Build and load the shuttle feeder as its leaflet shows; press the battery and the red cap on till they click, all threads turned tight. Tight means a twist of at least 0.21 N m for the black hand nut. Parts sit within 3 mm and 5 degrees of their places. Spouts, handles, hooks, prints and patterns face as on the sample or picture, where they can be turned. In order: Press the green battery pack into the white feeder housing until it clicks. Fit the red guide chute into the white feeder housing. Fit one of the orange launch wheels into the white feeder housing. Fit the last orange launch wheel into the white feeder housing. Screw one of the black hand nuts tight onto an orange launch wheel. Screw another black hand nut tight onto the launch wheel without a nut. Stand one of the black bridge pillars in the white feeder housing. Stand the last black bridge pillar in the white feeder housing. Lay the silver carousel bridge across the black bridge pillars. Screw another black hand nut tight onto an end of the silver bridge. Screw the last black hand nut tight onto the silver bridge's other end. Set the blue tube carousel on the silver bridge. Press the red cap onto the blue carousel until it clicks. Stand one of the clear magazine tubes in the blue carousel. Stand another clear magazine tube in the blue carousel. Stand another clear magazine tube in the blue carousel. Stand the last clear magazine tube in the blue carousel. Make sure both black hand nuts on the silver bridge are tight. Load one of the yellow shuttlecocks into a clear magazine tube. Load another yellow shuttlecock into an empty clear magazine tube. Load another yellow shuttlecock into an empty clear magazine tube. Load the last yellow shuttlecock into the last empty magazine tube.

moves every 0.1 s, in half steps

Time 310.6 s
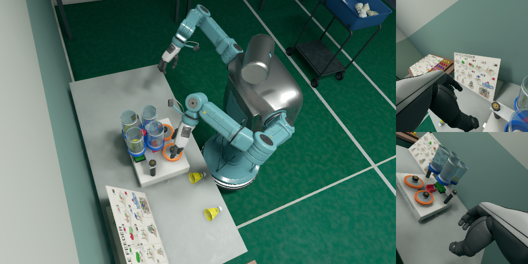C559 R493762500500600501424501435042t515518625i521576625m504575625e530738582 L506748377473596506499493600047t515496625i515410626m506457574e581707362

L576552441504486475500e547498466
L575554441505486477500e547506464
L575556441505486477500e544514463
L575558441506488476500
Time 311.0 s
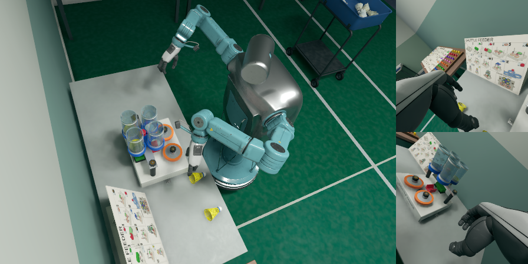C559 R493763500500600501424501435042t515518625i521576625m504575625e529739582 L522758366487599508489491599047t515496625i515410626m506457574e591708354

L570562441506488476500
L568564441507486478500
L567568444507486478500
L565570445509488478500
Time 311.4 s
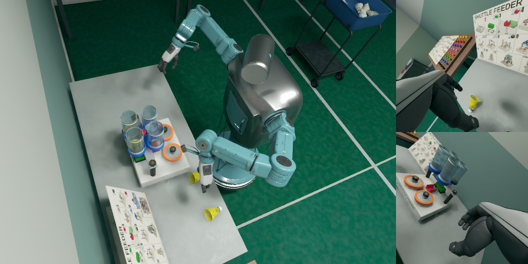C559 R493763500500600501424501435042t515518625i521576625m504575625e530739582 L540774352504599513476488596047t515496625i515410626m506457574e600716346

L563574445509488478500
L561578446510486480500e529534479
L556582448510486480500e521538482
L549588453510486480500e510548481
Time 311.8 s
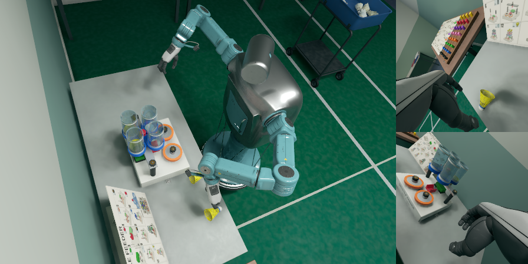C559 R493763500500600501424501435042t515518625i521576625m504575625e529739582 L553791341518596522465485593047t515496625i515410626m506457574e606725341

L539594456510488480500
L527596463510488481500
L514588474509488484500
L502570487509492488500
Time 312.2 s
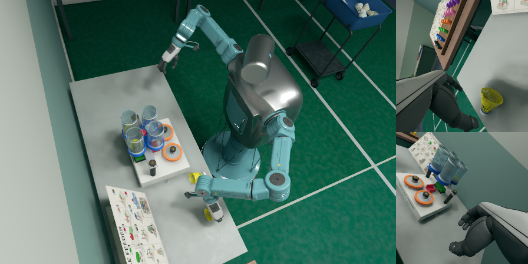C559 R493763500500600501424501435042t515518625i521576625m504575625e529739582 L560810334529590532454484587047t515496625i515410626m506457574e603736339

L496546495504496494500
L497520499501498497500
hold
hold
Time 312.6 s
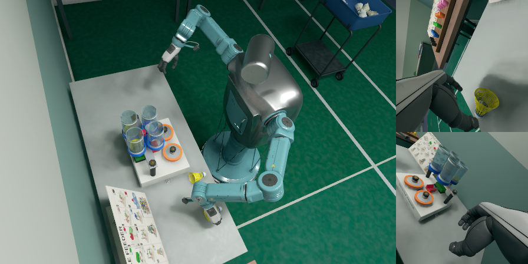C559 R493763500500600501424501435042t515518625i521576625m504575625e529739582 L560816333531588535452483586047t515496625i515410626m506457574e599739340

L494510502
L490522501501500502500
L488530502
L488534502e477510508
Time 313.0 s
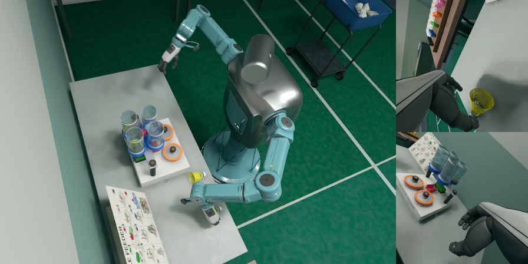C559 R493763500500600501424501435042t515518625i521576625m504575625e529739582 L559820333531589535452483586047t515496625i515410626m506457574e597741340

L488536502
L488536502t500498500i500502500
L491530499t500496500i500504500
L494522500
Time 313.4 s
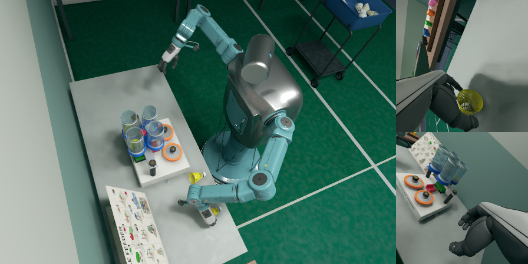C559 R493763500500600501424501435042t515518625i521576625m504575625e530738582 L556828334531588535452483586045t515494625i515412626m506457574e592744342

Lt500497500i500503500
L498502501t500499500i500501500
Lt500498500i500502500
L500500500t500494500i501507500m500500497
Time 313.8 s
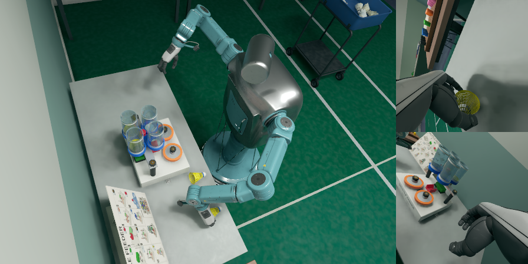C559 R493763500500600501424501435042t515518625i521576625m504575625e530738582 L555829334530589535452483586041t515492625i515415626m506457574e592745342

Lt500497500i500504500m500499500
Lt500501500i500500499m500500501
Lt500498500i500502500m500500501
Lt500493500i500507500m500500497
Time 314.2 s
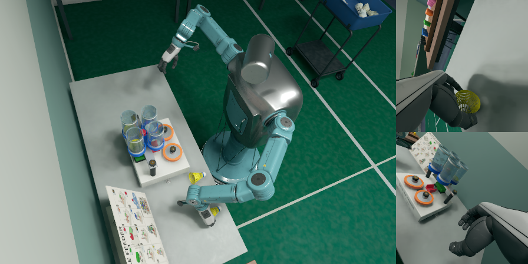C559 R493763500500600501424501435042t515518625i521576625m504575625e530738582 L555829334530589535452483586039t515490625i515417625m506456574e592745342

Lm500500497
Lt501492499i501508499m500500497
Li501508499m500500497
Lt500492499m500500497
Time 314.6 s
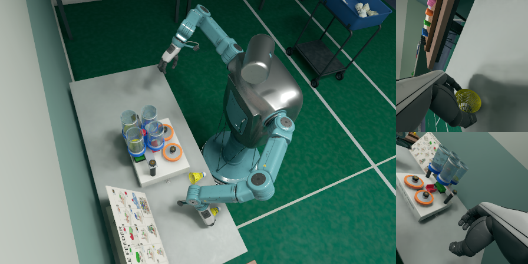C559 R493763500500600501424501435042t515518625i521576625m504575625e530738582 L555829334530589535452483586034t516488624i515421625m506456570e592745342

Lt500491500i501508500m500500497
Lm500500497
L500490500498500501500m500500497
L498470501497502503500i500508499m500500497
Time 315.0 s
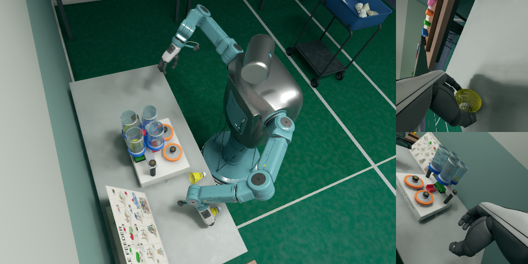C559 R493763500500600501424501435042t515518625i521576625m504575625e530738582 L555828334530589534452483586034t515487625i516420626m506456566e592744342

L496442506494506508500
L490416514491510516500m500499498
L483402523488512519500
L475398530487514522500
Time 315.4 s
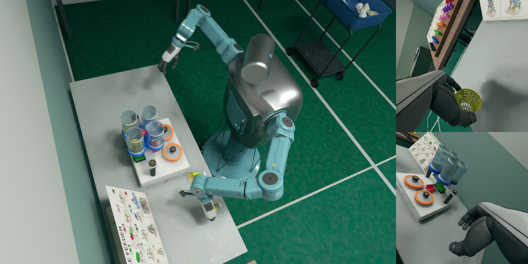C559 R493763500500600501424501435042t515518625i521576625m504575625e530738582 L553812336523594527459484590034t515487625i515421625m506455563e599736340

L469400537487516524500
L464402541488516526500
L461406546488514526500
L457410547490514525500e500454513
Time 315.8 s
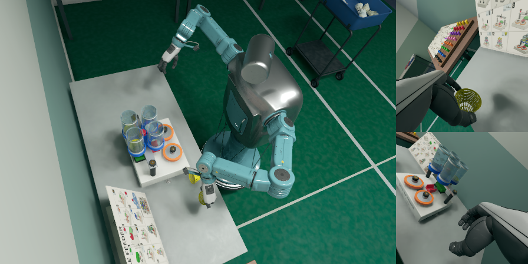C559 R493763500500600501424501435042t515518625i521576625m504575625e530738582 L545791344506599515473487595034t515487625i515421625m506455563e603727341

L454412550490514525500
L453414553490516527500
L453418553492516526500
L451418552493514528500
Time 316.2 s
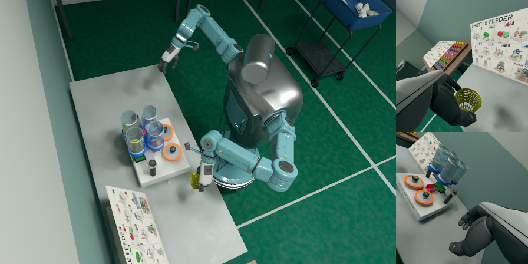C559 R493763500500600501424501435042t515518625i521576625m504575625e530738582 L534772355488599508486490599033t515487625i515421625m506455563e601719344

L447420555495514527500e482460526
L446422558495516527500
L446424558496516529500
L446426556497516529500
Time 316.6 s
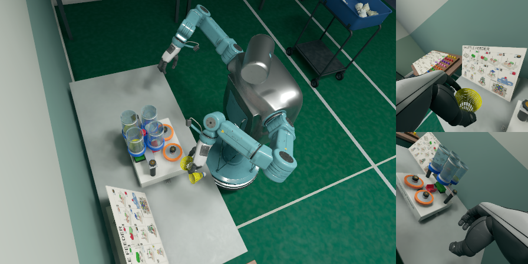C559 R493763500500600501424501435042t515518625i521576625m504575625e529739582 L523757366471596506498493600033t515486625i515421625m506455563e597711350

L444428556497514529500
L443430559497514529500e477472530
L441434561500516530500e477474532
L441436561500516530500e477478530
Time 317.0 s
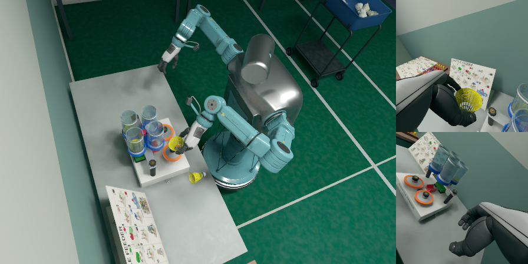C559 R493763500500600501424501435042t515518625i521576625m504575625e529739582 L508739380450586510512496599033t515486625i515421625m506455563e592705356

L438440563500516530500e471484532
L436444565502516529500e469486532
L436454563504514528500e467492531
L437468561503514526500t500491499i501509499e464498530
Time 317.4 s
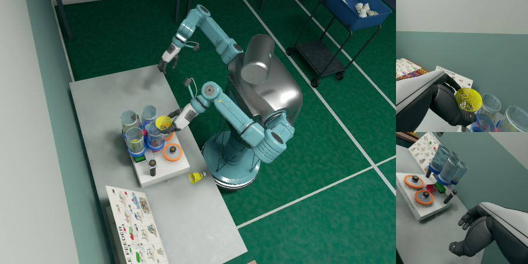C559 R493763500500600501424501435042t515518625i521576625m504575625e529738582 L494727394435574517523499597033t515486625i515422625m506455563e585702363

L448492551504512522500e469508520
L467516533504508518500e481514505
L486524514502504512500
L498514505
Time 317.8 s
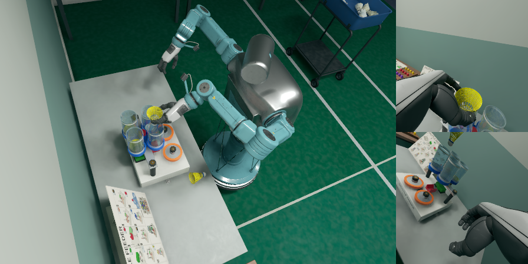C559 R493763500500600501424501435042t515518625i521576625m504575625e529739582 L486728402427564523530500595032t515486625i515422625m506455563e580704366

L500504500500502500500
hold
hold
L506508498
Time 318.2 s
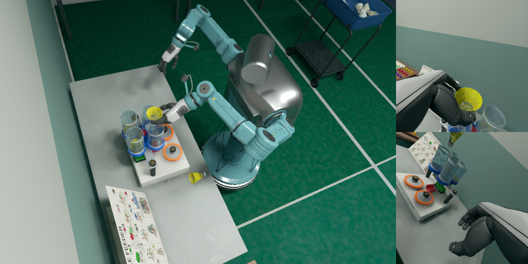C559 R493763500500600501424501435042t515518625i521576625m504575625e529739582 L486728402427564523531500595032t515485625i515422625m506455563e580704365

L510518499500502500500
L509524497
L506526498500502500500
L502534499500502500500
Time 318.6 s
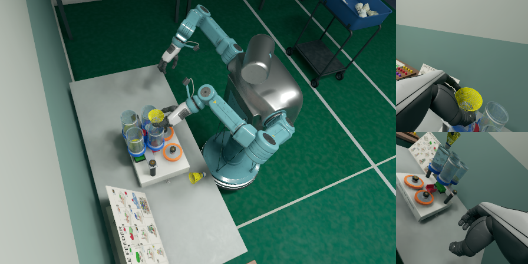C559 R493763500500600501424501435042t515518625i521576625m504575625e529739582 L488733402427564524532500595032t515485625i515422625m506455563e581706363

L500546500
L500556500e493518492
L500558500t500494499i500506499e492518494
L500544500t500498500i500502500e494516494
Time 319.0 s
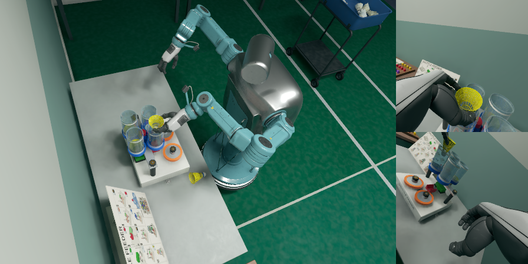C559 R493763500500600501424501435042t515518625i521576625m504575625e529739582 L488744402427564525532500595032t515485625i515422625m506455563e579710361

L500530500t500501500i500499500e493512498
L500514500t500501500i500498500
Lt500502500i500498500
Lt500503500i500498500
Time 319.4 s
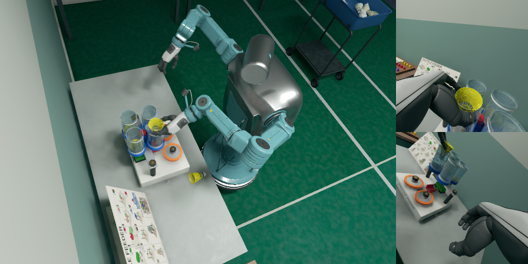C559 R493763500500600501424501435042t515518625i521576625m504575625e529739582 L488748402427564525532500595034t515487625i515420625m506455563e578712361

Lt500506500i500495500m500500502
Lt500510500i500490500m500501505
Li500491500m500502507
Lm500501507
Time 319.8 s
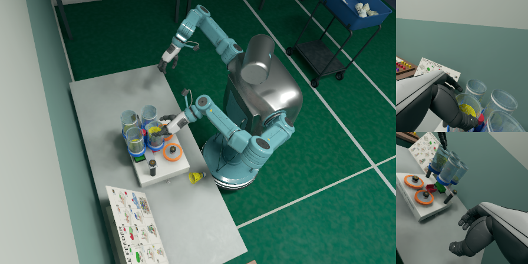C559 R493763500500600501424501435042t515518625i521576625m504575625e529739582 L487748402427564525532500595047t515496625i515411625m506457568e578712361

Lm500500506
hold
L497502499499500496500t500504500i500495500
L489504500495500485500
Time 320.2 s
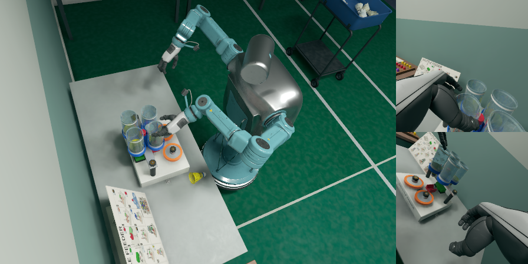C559 R493763500500600501424501435042t515518625i521576625m504575625e529739582 L487748402428565524532500595051t515499625i515408625m506457574e578712361

L485506501493500481500t500496500i500506500
L492512501496500489500t500496500i500506500
L498518501i500505500
L500516500t500497500i500503500
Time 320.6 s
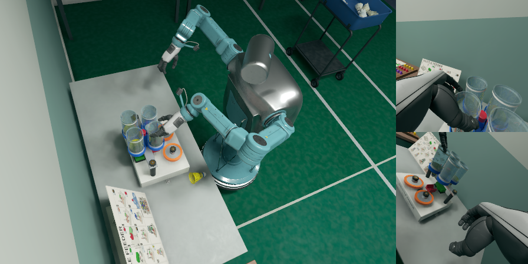C559 R493763500500600501424501435042t515518625i521576625m504575625e529739582 L486751402434572522532500595048t515497625i515411625m506457574e576712364

L499510498t500499500
L501506496504500499500t501495500i501507500m500500499
L504504494505500502500t500490500i501510500m500500497
L513502495504500511500t500489500i501510500
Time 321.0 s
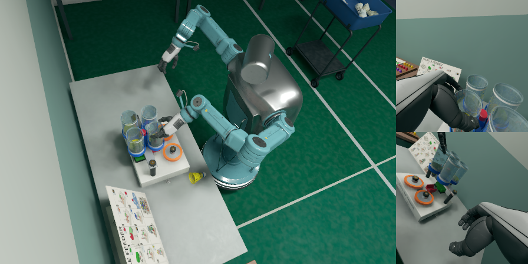C559 R493763500500600501424501435042t515518625i521576625m504575625e529739582 L486752401434571524532498595046t516496624i515414625m506457573e576713362

L516502503498500513500t499488500i500511500m500500497
L508500516486500507500m500500497
L494500524481500494500i500512500m500500497e477478538
L479500518487498481500m500500497
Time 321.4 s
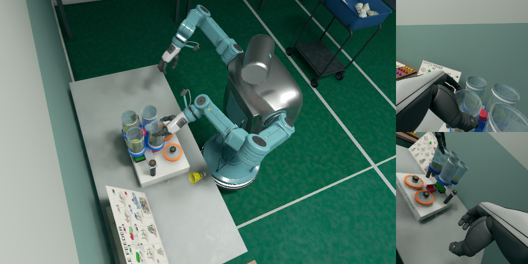C559 R493763500500600501424501436042t515518625i521576625m504575625e529739582 L487752404431570519532507594045t516495624i515414625m506456569e575711364

L473500501498498477500
L475502483514500480500m500500497
L488504472523500492500
L507508472522500507500m500500497
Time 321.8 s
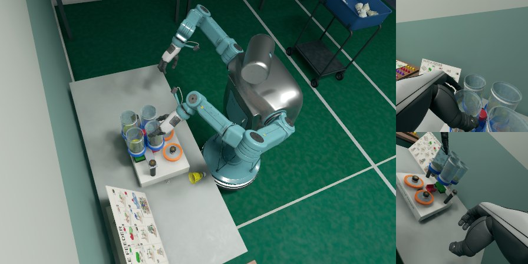C559 R493763500500600501424501435042t515518625i521576625m504575625e530739582 L483751402439576523532497595045t516496624i515414625m506456565e574712365

L520508484514500516500
L520508503500500517500
L512508515489500510500m500499499
L498506513489500500500
